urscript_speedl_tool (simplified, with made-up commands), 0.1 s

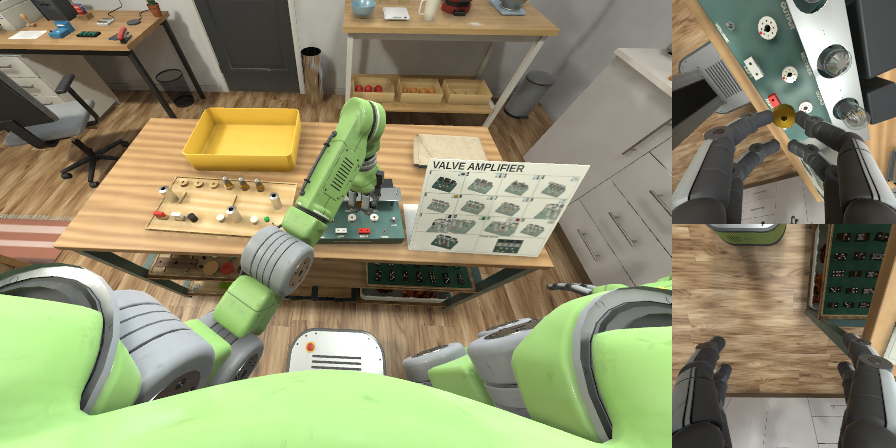R 599 604 93, 0 100 0, 1 0 100, 126, tips 18 -74 147, 18 74 147, -18 74 147, -18 -74 147. L 86 523 380, 14 99 -8, 48 0 88, 21, tips 18 18 147, 18 -19 147, -18 -12 144, -18 12 144. Base. Camera 1472, 0 86 52, 100 0 0

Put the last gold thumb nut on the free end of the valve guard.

right: speedl(in_tool([0.000, 0.003, 0.001, 0.00, 0.00, 0.00]), a=5)
right: rq_move(0)
right: set_thumb([0.000, 0.000, 0.000])
right: set_index([0.000, 0.000, 0.000])
right: set_middle([0.000, 0.000, 0.000])
right: set_ring([0.000, 0.000, 0.000])
left: speedl(in_tool([-0.089, 0.198, -0.049, -0.05, -0.01, -0.14]), a=5)
left: rq_move(242)
left: set_thumb([0.000, 0.019, 0.011])
left: set_index([0.000, -0.023, 0.014])
left: set_middle([0.000, -0.026, 0.016])
left: set_ring([0.000, 0.021, 0.017])
set_base([0.000, 0.000, 0.00])
